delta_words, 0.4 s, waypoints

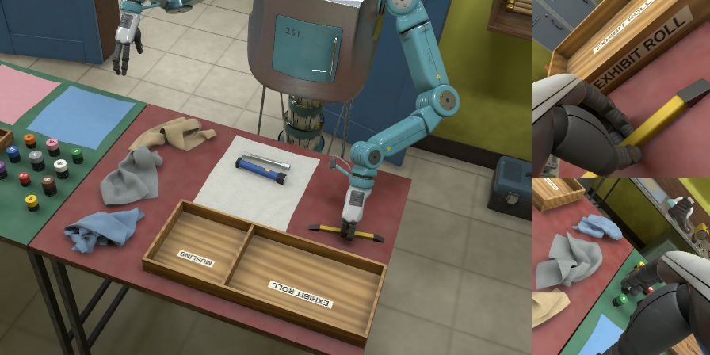R -337 1020 1488, 0 100 0, -29 0 -96, 96, tips 15 -12 123, 21 106 124, 4 106 125. L 294 1250 1061, 0 100 1, 18 -1 98, 9, tips 15 -34 125, 21 -58 125, 4 -58 125. Base. Camera 2025, 4 70 71, 100 -6 0

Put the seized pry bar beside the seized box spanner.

R right 0 L left 4 up 20 away 6 tipaway 0 close 9t502479492i499511496m500508496
